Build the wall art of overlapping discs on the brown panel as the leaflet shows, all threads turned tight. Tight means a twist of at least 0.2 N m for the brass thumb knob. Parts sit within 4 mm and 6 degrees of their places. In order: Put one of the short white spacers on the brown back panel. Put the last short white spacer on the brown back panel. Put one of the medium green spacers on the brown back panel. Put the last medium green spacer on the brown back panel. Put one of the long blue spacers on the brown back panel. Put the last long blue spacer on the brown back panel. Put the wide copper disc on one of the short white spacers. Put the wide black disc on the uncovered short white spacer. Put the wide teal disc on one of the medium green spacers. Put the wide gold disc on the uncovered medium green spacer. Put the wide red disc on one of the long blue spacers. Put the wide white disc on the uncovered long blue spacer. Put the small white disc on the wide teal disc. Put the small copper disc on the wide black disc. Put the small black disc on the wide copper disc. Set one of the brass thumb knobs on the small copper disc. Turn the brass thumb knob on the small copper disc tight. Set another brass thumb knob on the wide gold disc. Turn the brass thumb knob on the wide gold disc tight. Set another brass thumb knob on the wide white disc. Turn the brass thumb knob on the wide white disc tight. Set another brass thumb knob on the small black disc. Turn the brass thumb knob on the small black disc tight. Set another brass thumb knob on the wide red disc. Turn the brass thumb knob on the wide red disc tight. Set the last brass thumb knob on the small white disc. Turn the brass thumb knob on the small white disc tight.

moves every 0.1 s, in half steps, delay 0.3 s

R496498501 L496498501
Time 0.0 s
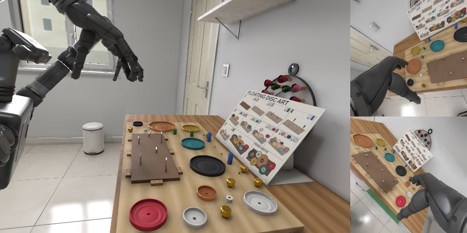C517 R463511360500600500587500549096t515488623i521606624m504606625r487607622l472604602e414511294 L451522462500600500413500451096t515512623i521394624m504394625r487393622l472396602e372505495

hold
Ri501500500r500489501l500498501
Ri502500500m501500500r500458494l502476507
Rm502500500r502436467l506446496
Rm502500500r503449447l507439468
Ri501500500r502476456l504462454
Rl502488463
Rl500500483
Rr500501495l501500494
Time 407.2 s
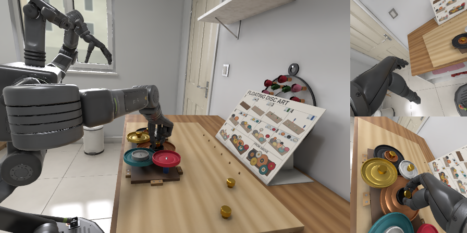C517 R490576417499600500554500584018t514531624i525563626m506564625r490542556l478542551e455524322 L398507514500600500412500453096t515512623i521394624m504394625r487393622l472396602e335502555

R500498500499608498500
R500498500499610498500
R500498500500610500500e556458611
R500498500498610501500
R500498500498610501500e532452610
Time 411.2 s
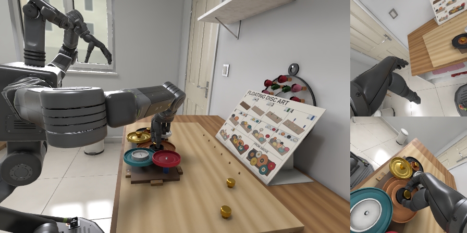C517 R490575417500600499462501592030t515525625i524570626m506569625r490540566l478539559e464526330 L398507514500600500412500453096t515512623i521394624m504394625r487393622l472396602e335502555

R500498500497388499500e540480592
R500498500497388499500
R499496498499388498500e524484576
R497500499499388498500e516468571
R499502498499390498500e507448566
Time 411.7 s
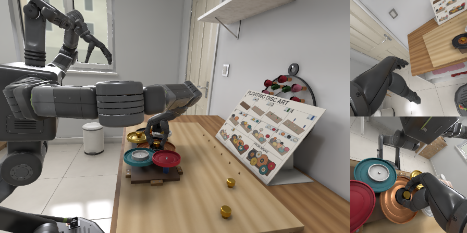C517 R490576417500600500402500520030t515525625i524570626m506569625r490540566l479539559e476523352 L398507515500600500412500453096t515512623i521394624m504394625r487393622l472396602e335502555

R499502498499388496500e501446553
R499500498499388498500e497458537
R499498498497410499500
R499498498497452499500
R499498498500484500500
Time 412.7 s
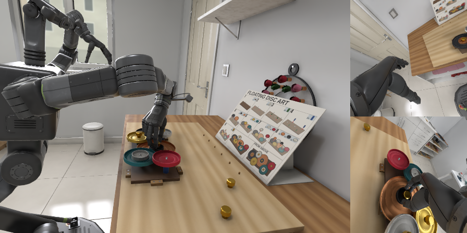C517 R490576418500600500464500407030t515525625i524570626m506569625r490540566l478539559e479512371 L398507515500600500412500453096t515512623i521394624m504394625r487393622l472396602e335501555

R499500498500522500500t500501500i500493500m501495500e498496501
R499500498500542500500i500498499m501495500
R499498498499564498500t500507498i499496499m500498499
R499500498500586500500t501516496i499494498m499495498r500500498l500500499e501512478
R499500498500600500500t502523493i498490497m499492496r500500497l501500497
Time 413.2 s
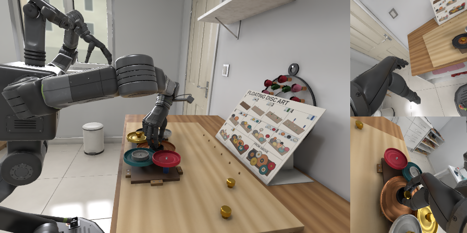C517 R490576418500600500454500411021t515528625i524563626m506564626r490540566l479539559e479512371 L398507515500600500412500453096t515512623i521394624m504394625r487393622l472396602e335502555

R499498498500608500500t503523493i498489497m499491496e493510452
R499498498502610499500m500490496r500500497
R499498498502610499500r500500497l500500498e479504427 Le502500499
R497498499502610499500i498488496l500500498
R497498499500610500500t504521493r500500497l500501498
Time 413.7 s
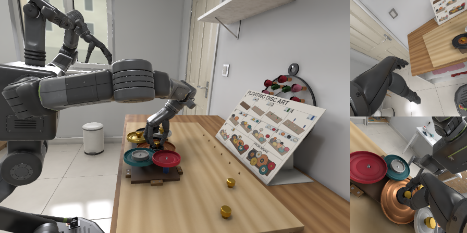C517 R490576417500600499404500473018t514530625i524562626m506564625r490540563l479539556e479514364 L398507515500600500412500453096t515512623i521394624m504394625r487393622l472396602e335501555

R499498498500610500500
R499498498500610500500r500501497l500501498
R499498498502608499500
R499498498501608497500
R499498498499608498500r499501499l500501498
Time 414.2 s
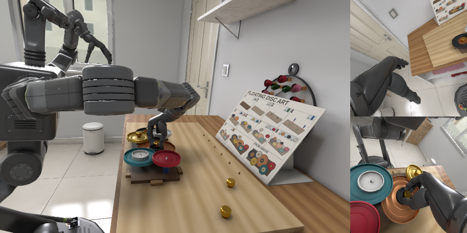C517 R490576417500600499424501565018t515531625i524562626m507564625r490540559l479540554e471517344 L398507514500600500412500453096t515512623i521394624m504394625r487393622l472396602e335502555

R499498498500600500500e453512449
R499498498500590500500
R500498500499584498500m499489495r500501499
R500498500499584498500e488516485
R499498498499584498500
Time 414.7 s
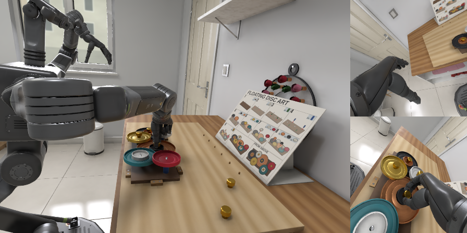C517 R490576417499600500506501600018t515531625i524562626m507564625r490541557l478542551e458522325 L398507514500600500412500453096t515512623i521394624m504394625r487393622l472396602e335502555

R499498498500586500500e512508508
R500498500498590501500
R500498500498596501500
R500498500497604499500
R499498498499608498500
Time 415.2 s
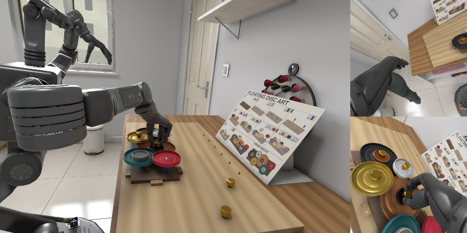C517 R490576417499600500572500569018t515531625i525563626m506564625r490542556l478542551e456525322 L398507515500600500412500453096t515512623i521394624m504394625r487393622l472396602e335502555

R500498500500610500500
R501498497500610500500e556464609
R501498497498610501500e546464611
R499498498498610501500e531454606
R499498498498610501500e515442599
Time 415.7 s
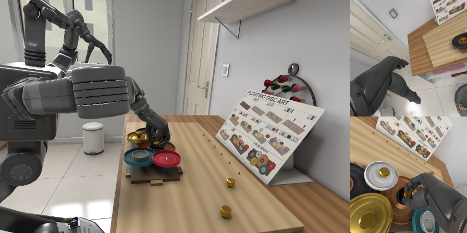C517 R490577418499600501599501484018t516531625i525563626m506564625r490542556l478542551e469517340 L398507515500600500412500453096t515512623i521394624m504394625r487393622l472396602e335502555

R499498498498610501500e505442588
R499496498500612500500e499454573
R499496498500590500500e499474549
R499496498500550500500
hold
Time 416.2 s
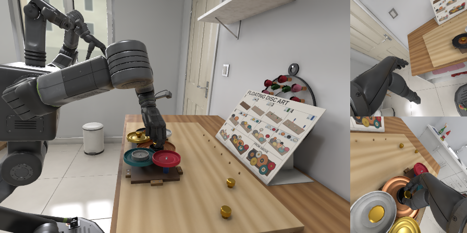C517 R490577418500600500543500410018t516530625i525563626m506563625r490542556l478542551e476505365 L398507515500600500412500453096t515512623i521394624m504394625r487393622l472396602e335502555

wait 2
R499496496500500500500
Rt502517495i498490497m500493497r500501500
R499496498500494500500t501507498i499496499m500497499
R499496498500486500500t500499500i500501500m500501500r500499500
R499494498500466500500t500499500i500501500m500501500r500499500
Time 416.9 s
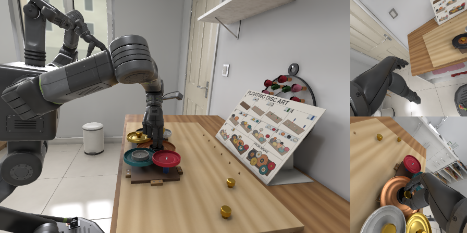C517 R490577418500600500512500401018t516530625i524562626m506563625r490542556l478542551e476502372 L398507515500600500412500453096t515512623i521394624m504394625r487393622l472396602e335502555

R499494498500444500500t500499500i500502500m500502500
R497494497502420499500t500499500i500502500m500502500e487490460
R497496497502402499500t499496500i500506500m500505500r500500501l500500501
R499498496500392500500t499495499m500505500r500500503l500499503
R499500498500390500500t499497499i499503499m500502500r500499504l501497504e475514409
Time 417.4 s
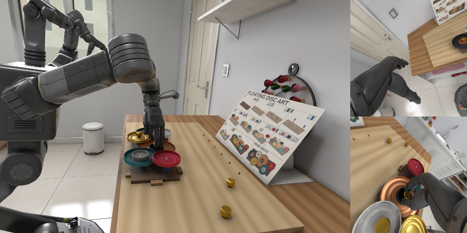C517 R490576418500600500534500406022t516528625i525564626m506565625r490542556l478542551e475502369 L398507515500600500412500453096t515512623i521394624m504394625r487393622l472396602e335502555

R499498498500390500500r500499507l501498505e470540392
R497498499500390500500t500501500l500499503
R499498498502390499500r500499504l500500502e453580379
R499498498502390499500r500500502l500500502
R500498496502396499500r500500502
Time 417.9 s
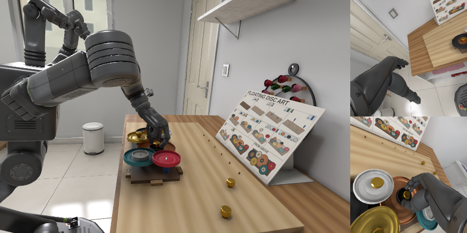C517 R490576418499600500596501471031t515524624i524569625m506570625r490541561l479539555e470504349 L398507515500600500412500453096t515512623i521394624m504394625r487393622l472396602e335502555

R501498497500402500500
R502498499501408502500l500500502
R503500501503412501500
R503500501503414501500
R503498501503414501500
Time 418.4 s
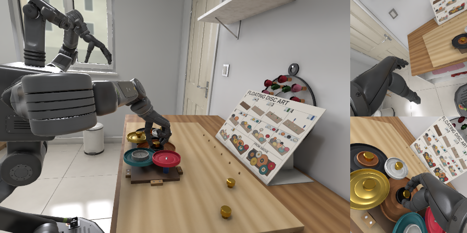C517 R490575417500600499580501560030t515524624i524569625m506569625r490540566l478539558e458521325 L398507514500600500412500453096t515512623i521394624m504394625r487393622l472396602e335502555

R503498501501416502500e518506515
R502498499500412500500e529512527 Le504502500
R500500500500402500500
R501498502500392500500
R501498502500388500500
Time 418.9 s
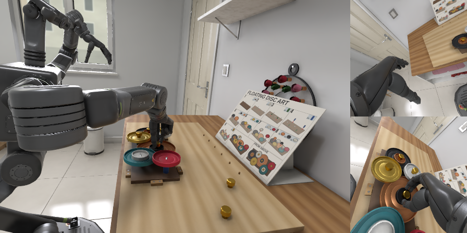C517 R490575417499600499516501599030t515524624i524569625m506569625r490540566l478539560e457525323 L398507514500600500412500453096t515512623i521394624m504394625r487393622l472396602e335502555

R499498503500388500500
R499498503500388500500e553492585
R499498503500388500500
R500498500500390500500e539480588
R500500500498388501500
